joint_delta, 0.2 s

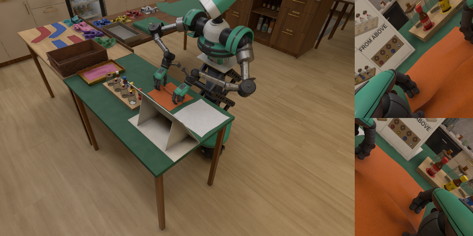R joints 75 50 -88 123 34 -70 72, 464 -91 835, 0 0 -100, 99 16 0, 44, tips 15 17 124, 24 76 125, 7 76 125, -10 41 66, -22 39 60. L joints 42 43 -51 122 25 -80 51, 474 107 835, 1 0 -100, -99 14 -1, 33, tips 15 -23 124, 24 -70 126, 6 -70 125, -10 -40 66, -22 -39 59. Torso joints 232. Base. Camera 1266 962 1792, -49 -53 -69, -75 66 2

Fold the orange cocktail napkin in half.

R498498498493499505498507t499494500i500500500m500503501r500500500l500500500 L498499498496497505500482t500496500i500506500m500505500l500500499 B500500500
